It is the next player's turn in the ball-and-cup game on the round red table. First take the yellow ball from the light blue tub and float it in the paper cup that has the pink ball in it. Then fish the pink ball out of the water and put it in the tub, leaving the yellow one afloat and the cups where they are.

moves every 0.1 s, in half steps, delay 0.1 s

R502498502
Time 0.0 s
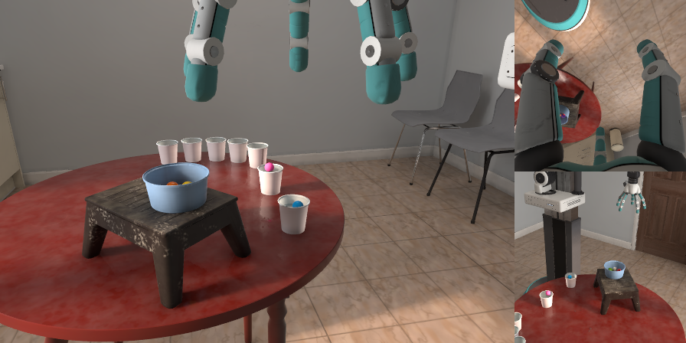C520 R505505332500600500402500482158t500410647i585472647m553573647r447573647l415472647e593406369

Rt500508503i496502502m498497502r503497502l504502502
Rt500537510i482508507m488484507r512485507l518508507
Rt500569507i461516510m475466510r526467510l538517510
Rt500591490i450520508m467456507r533458508l549522507
Rt500579476i455518503m470460502r531461502l545519502
Rt500547478m481475499r520475499l529512499
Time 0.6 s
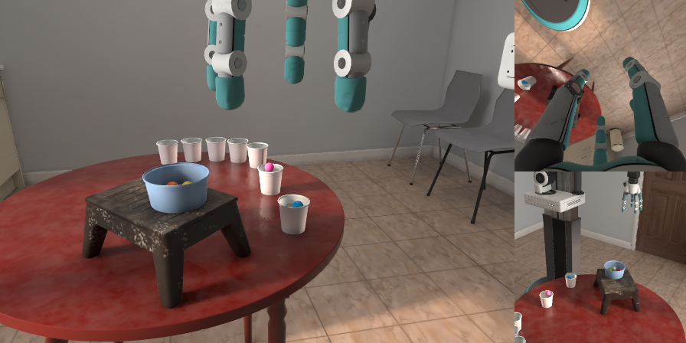C520 R505505332500600500402500482040t500503646i541491658m523533657r478535657l459493657e593406369

hold
Rt500508493i494502499
Rt500504497i503496500l501499500
Rt500490506i505494501l496492501
Rt500490507i505494501
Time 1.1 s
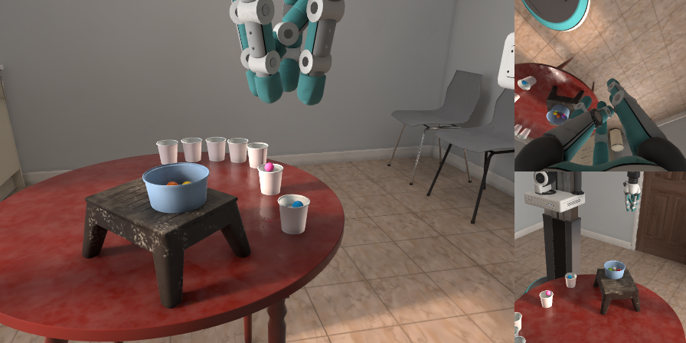C520 R505505332500600500402500482032t500522634i528493656m514521655r488522656l473496656e593406369

Rt500491506i505496500l495494500
Rt500493505i506497500l492496501
Rt500490505i506498500l489496501
Rt500490505i510496501l487496501
Rt500489505i511496500l489496500
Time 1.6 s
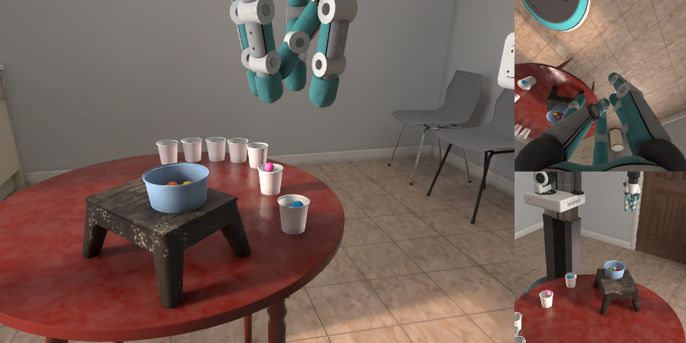C520 R505505332500600500402500482023t500509642i535489657m514521655r488522655l463488657e593406369

Rt500489505i511496500l489496500
Rt500489505i510497500l489496500
Rt500489504i512496499l488496499
Rt500488504i512496499l490497499
Rt500488503i511497499l491497499
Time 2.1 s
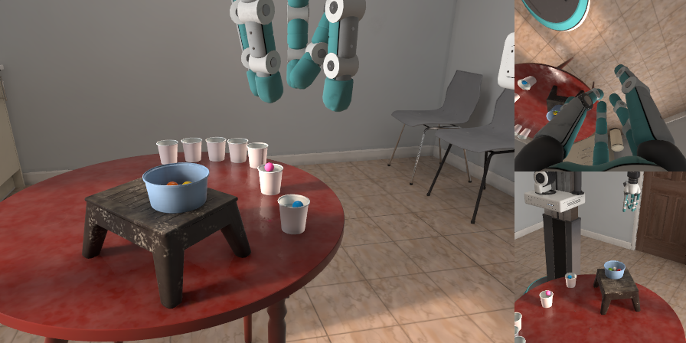C520 R505505332500600500402500482024t500490650i553483657m514521655r488522655l445482657e593406369

Rt500488503i512496498l490497498
Rt500488502i511497498l491497498
R503498503t500490502i510497498l492497498
R505496503t500494500i511496497l490497497
Rt500500499i510497497l490497497
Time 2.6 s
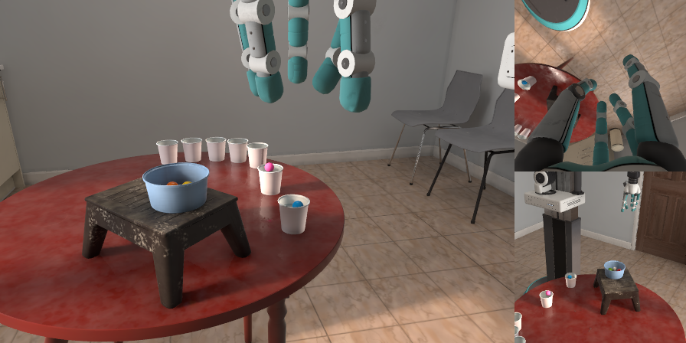C520 R505505332500600500402500482034t500474653i567478654m514521655r488522655l433478654e594406369

Rt500503498i509497497l490497497
Rt500506497i510497496l489496496
Rt500508495i510497496l490497496
R501500506t500507495i510497496l490497496
R496504520500506500500i511496495l490497495
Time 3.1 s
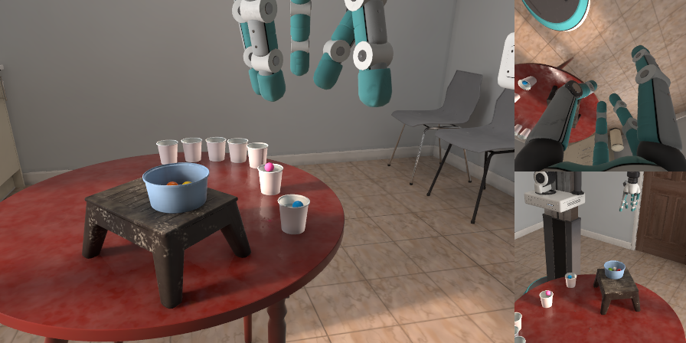C520 R505505332500600500402500482029t500482648i583473649m514521655r488522655l417473649e594405369

R488510538500514502500i510497495l490497495
R479516559500524502500i508497495l491497495
R474520574500534502500i508497495l491497494
R470524582499544504500i509497494l491497494
R468526583499552504500i510497493l491497494
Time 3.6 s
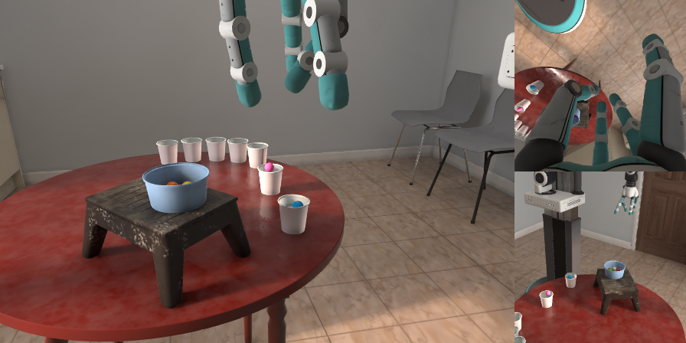C520 R500509345499600500400499503028t500484646i594469643m514521655r488522655l405469642e590407374

R468526581501558504500i509497493l490497493
R467526577503562505500i509497493l491497493
R466526574503562505500i510497492l492497493
R464526572503564505500l493498494
R467526571503566505500
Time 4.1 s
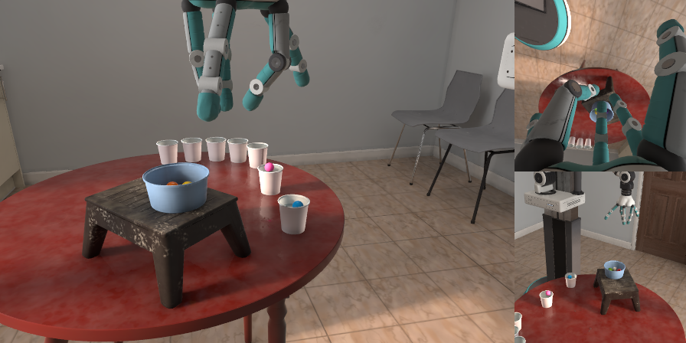C520 R490517367496600503418495556028t500484646i608465632m514521655r488522655l392465633e583412381

R465526570503566505500i502499498l497499497
R462528572503566503500
R462530574505566503500
R461530576505566503500
R459530575505564503500
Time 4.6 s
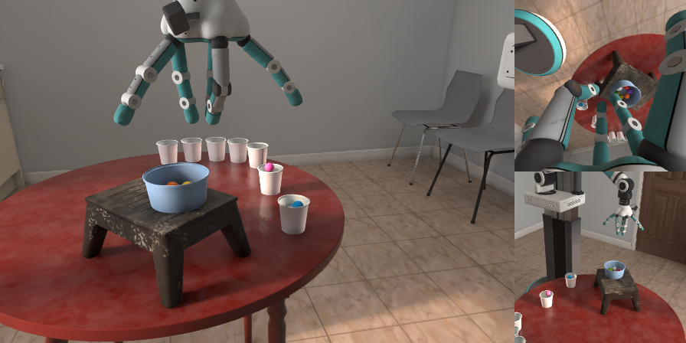C520 R479525386497600509467491594028t500484646i611464629m514521655r488522655l389464630e574422387

R459532577506562501500
R460536581504562501500
R459542585504558501500
R460546583504552501500
R469546571504542501500
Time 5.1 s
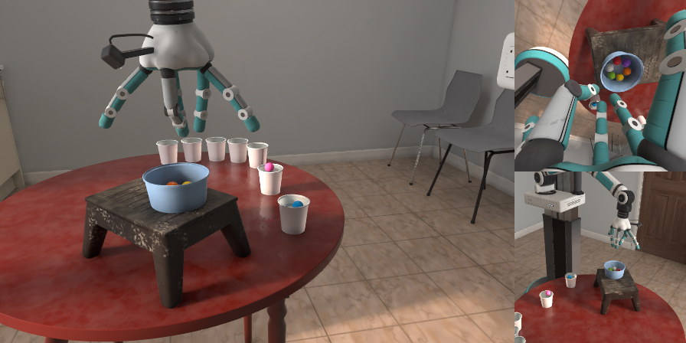C520 R467536409504599513524487596028t500484646i612464629m514521655r488522655l389464630e562445396

R475542558504532501500
R483538541504522501500
R493534523503514503500
R498524510
R502508502502502502500
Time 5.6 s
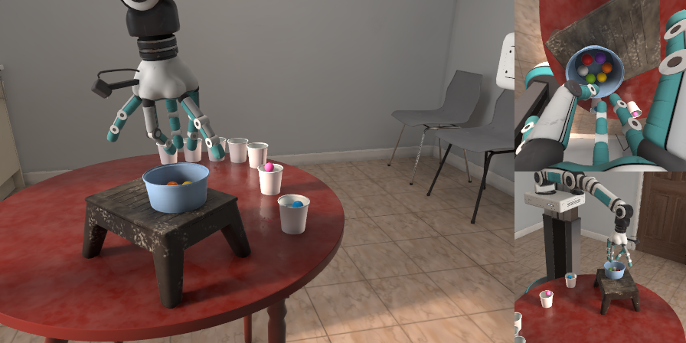C520 R462547421506599514546485587028t500484646i612464629m514521655r488522655l389464630e558465401

R504502501
hold
hold
hold
hold
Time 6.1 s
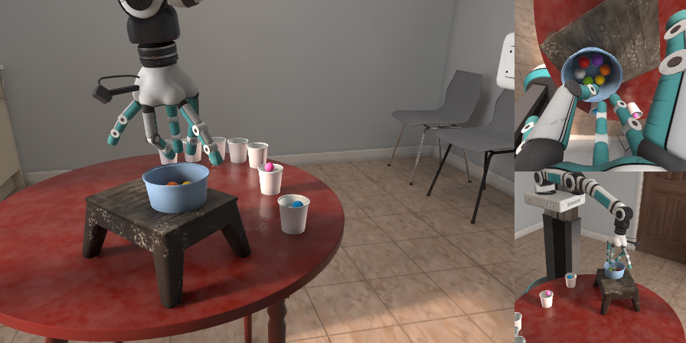C520 R461548421506599514546484587028t500484646i612464629m514521655r488522655l389464630e558466401

hold
R507496495
R509496496
hold
hold
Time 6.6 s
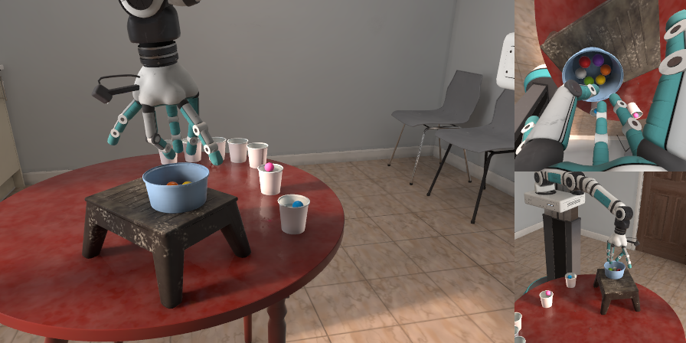C520 R462548421506599515546484587028t500484646i612464629m514521655r488522655l389464630e558464401

hold
R508514500
R510532500500500498500
R510546500
R508550500502500500500
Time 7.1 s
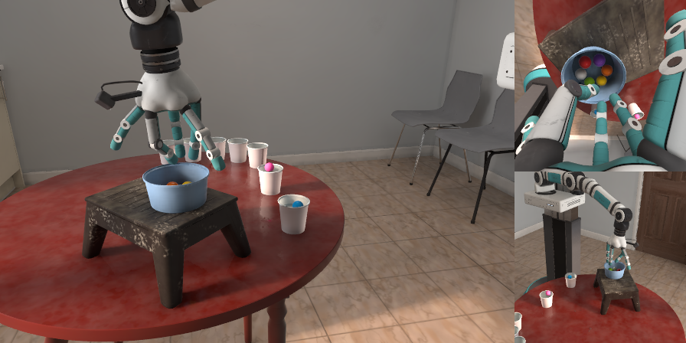C520 R463554421507599515546484587028t500484646i612464629m514521655r488522655l389464630e557468401

R508544500
R506534499
R504522499497500503500
R505516497495500503500
R503508497491500504500
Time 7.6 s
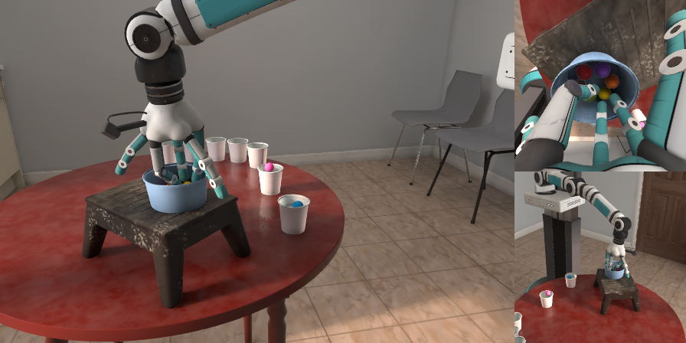C520 R463563421505599514546485587028t500484646i612464629m514521655r488522655l389464630e557472401

R503510497489500504500
R501508496491500504500
R501508494491500504500
hold
R504498499
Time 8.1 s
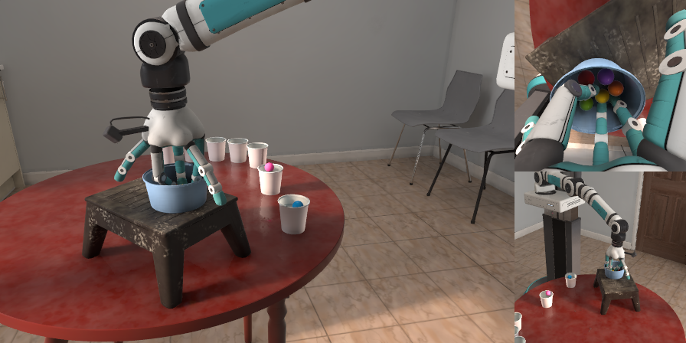C520 R462566420503600505547494588028t500484646i612464629m514521655r488522655l389464630e558473403

hold
hold
Rt500503500
hold
hold
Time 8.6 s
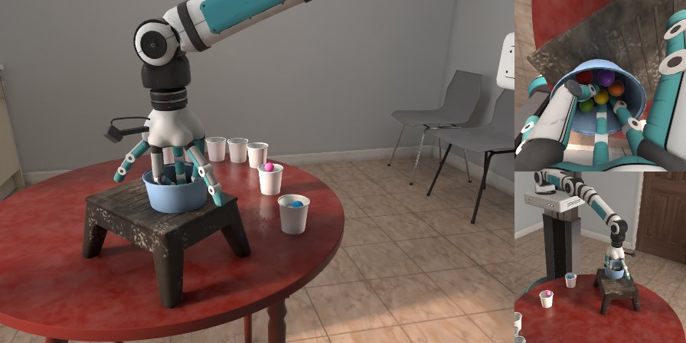C520 R462566420502600505547494588027t500485646i612464629m514521655r488522655l389464630e558473403

Rt500503500
hold
Rt500503500
Rt500503499
hold
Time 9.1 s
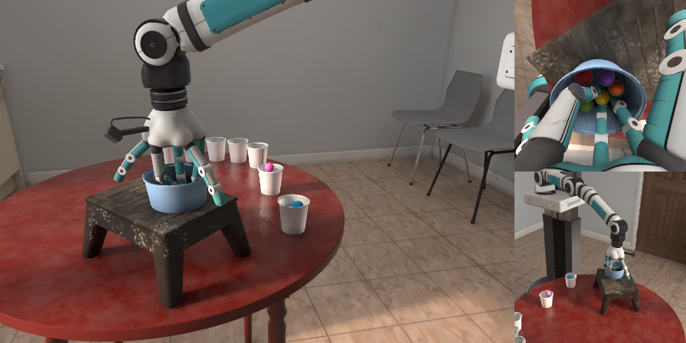C520 R462566420502600505547494588026t500488647i612464629m514521655r487523656l389464630e558473403

Rt500503499
hold
Rt500502500
hold
R504496499
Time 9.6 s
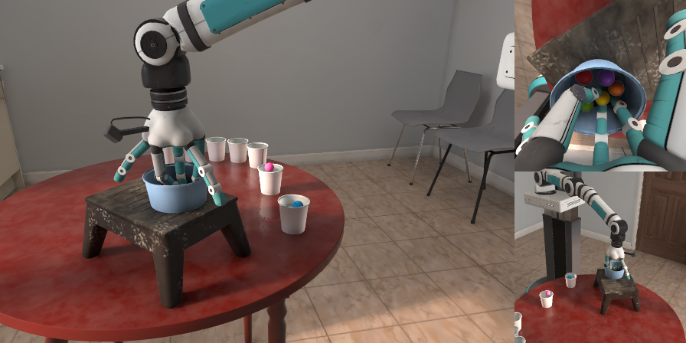C520 R462566420502600505547494588025t500490647i612464629m514521655r487523656l389464630e558473403

R505486497
R503472495
R503458495
R505448497500500498500
R504432499
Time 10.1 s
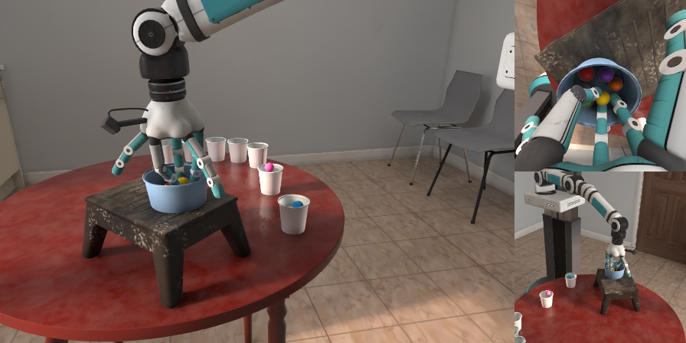C520 R462560419503600506547494588025t500490647i612464629m514521655r487523656l389464630e558467403

R507424504500496500500
R515434515500494500500
R519452525500492498500
R515474517
R507490506
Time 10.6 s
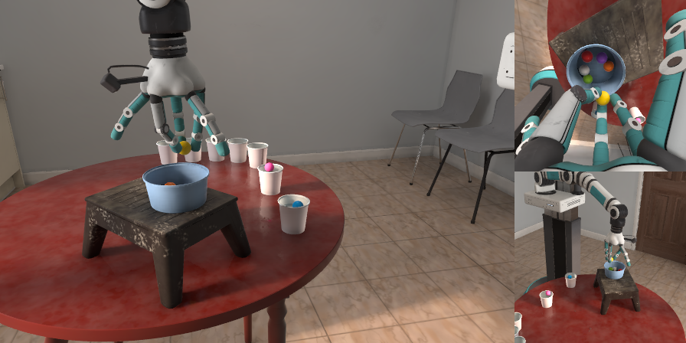C520 R464544423503600506542493590025t500490647i612464629m514521655r487523656l389464630e560454404

hold
hold
hold
hold
R504498501
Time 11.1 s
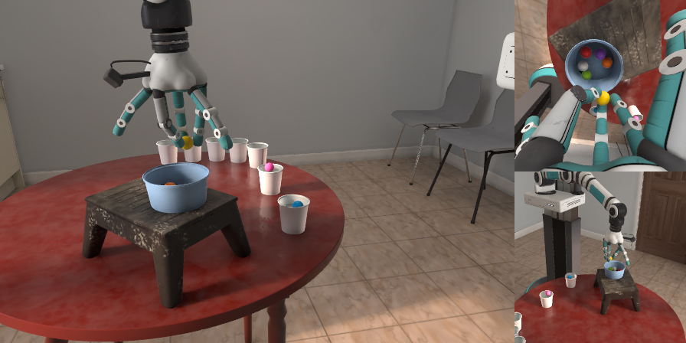C520 R464544423504600506542493590025t500490647i612464629m514521655r487523656l389464630e560454404

R502498500
hold
hold
hold
R516490522502494502500
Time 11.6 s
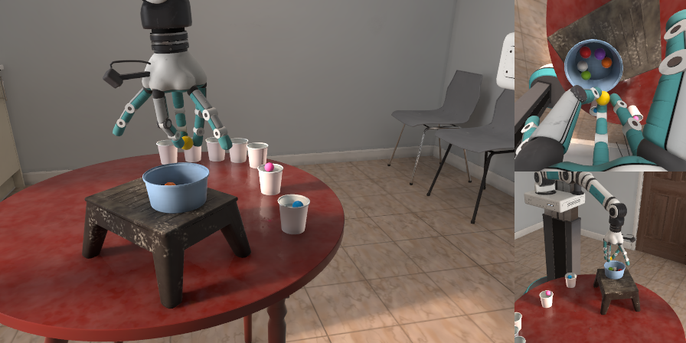C520 R464544423504600506542493590025t500490647i612464629m514521655r487523656l389464630e560455404

R531482547503488503500
R546482573504480501500
R555490589502474498500
R559496596504468499500
R559498598504466499500
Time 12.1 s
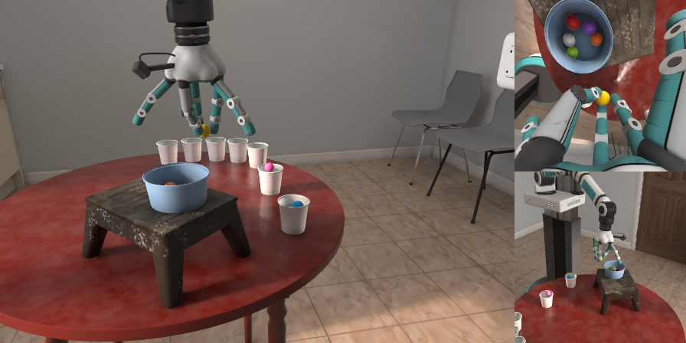C520 R474541441502600509526491596025t500490647i612464629m514521655r487523656l389464630e566440412

R559498596506464499500
R559498596506462499500
R559496596506460499500
R559498596506460499500
R561502597506462499500
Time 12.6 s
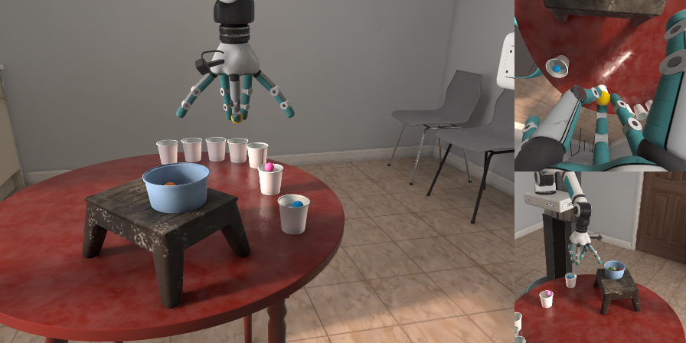C520 R489542468498599514491486599025t500490647i612464629m514521655r487523656l389464630e575432424

R559506596506462501500
R557520596506464501500
R556536592506466501500
R550560580506466501500
R541578566504470501500
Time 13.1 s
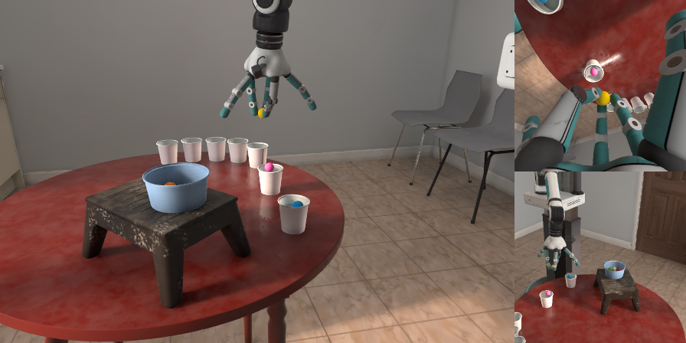C520 R504548495492598517458481589025t500490647i612464629m514521655r487523656l389464630e581433436

R529588545504476501500
R517584526503482503500
R510564510503488503500
R506542501502494500500
R502520498
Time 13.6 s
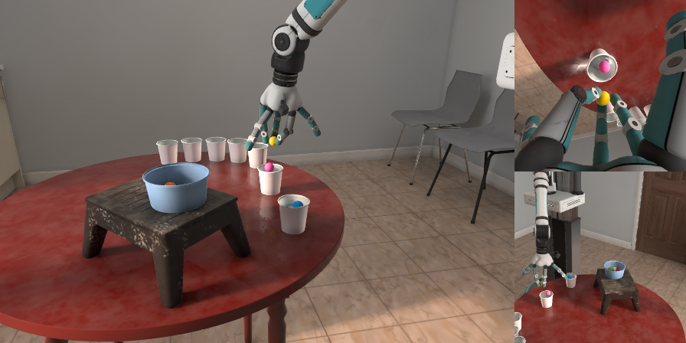C520 R509569504488598517443479579025t500490647i612464629m514521655r487523656l389464630e580445443

R502506498500498500500
hold
R502498498
hold
hold
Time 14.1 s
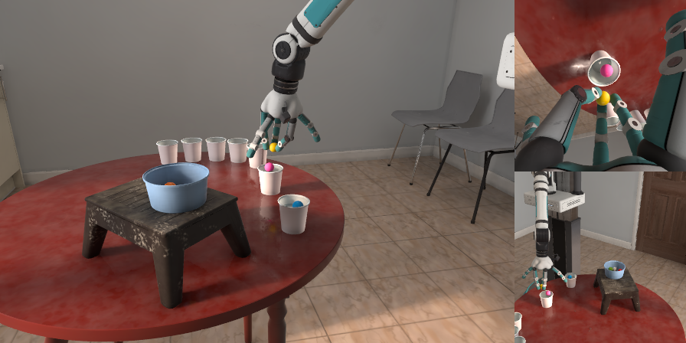C520 R509571504488598517442479579025t500490647i612464629m514521655r487523656l389464630e580446443

hold
hold
hold
R500496498
hold
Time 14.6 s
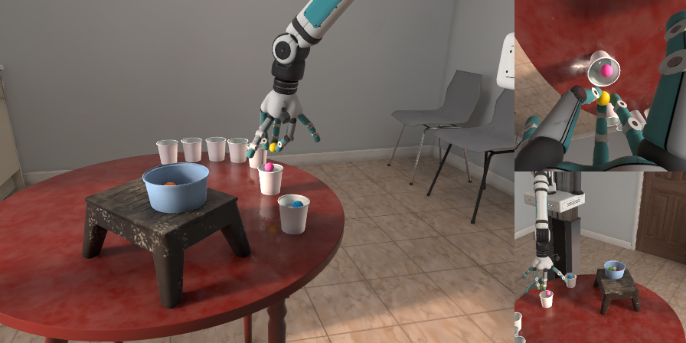C520 R509571504488598517442479579025t500490647i612464629m514521655r487523656l389464630e580446443

hold
hold
R500510498
R498524500
R498534502
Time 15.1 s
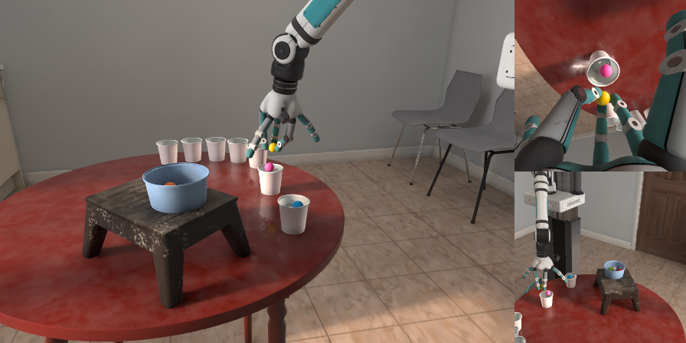C520 R509573504488598517442479579025t500490647i612464629m514521655r487523656l389464630e579449444

R496536501
R500530500
R500520498
R502508498
hold
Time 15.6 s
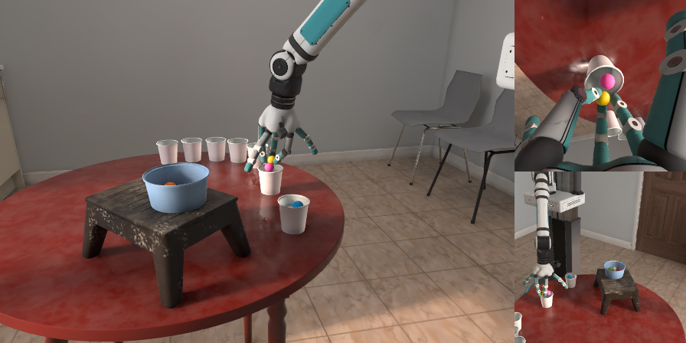C520 R508582504488598517442479579025t500490647i612464629m514521655r487523656l389464630e578455445

hold
hold
Rt500498500r500499500
Rr500499500
Rt500498500r500499500
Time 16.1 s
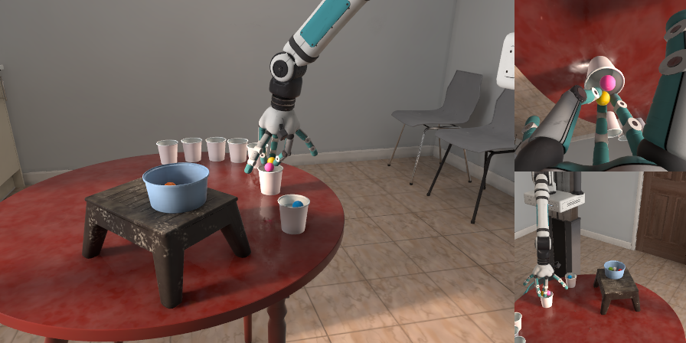C520 R508582504488598517442479579026t500489647i612464629m514521655r487523656l389464630e578455445

Rt500498500r501500500
Rt500498500
Rt500498500
Rt500498500
Rt500498500
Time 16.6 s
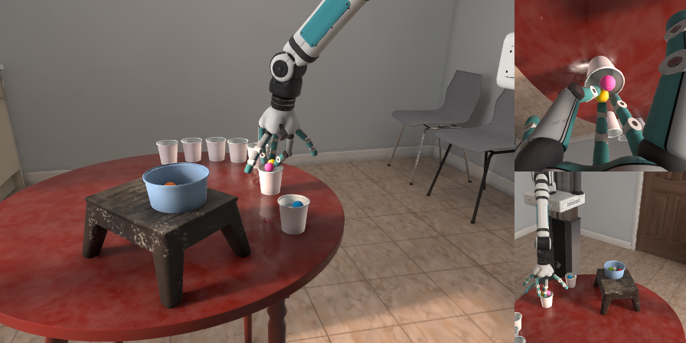C520 R508582504488598517442479579027t500486647i612464629m514521655r488523656l389464630e578455445

hold
Rt500498500
hold
Rt500498500
Rt500498500
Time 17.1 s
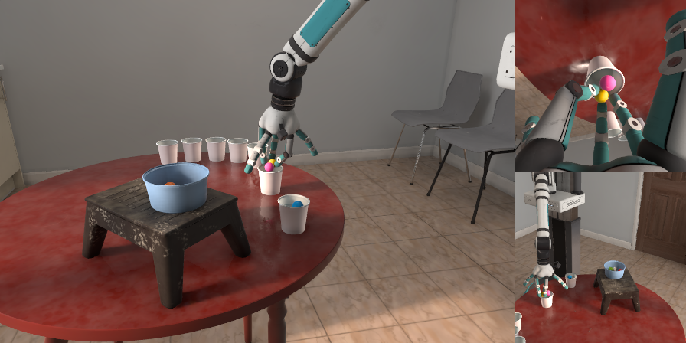C520 R508582504488598517442479579029t500483647i612464629m514521655r488523656l389464630e578455445

R502488498500502500500
R502472498500504500500
R497464495494520499500
R491464492487548495500
R488472489481570492500
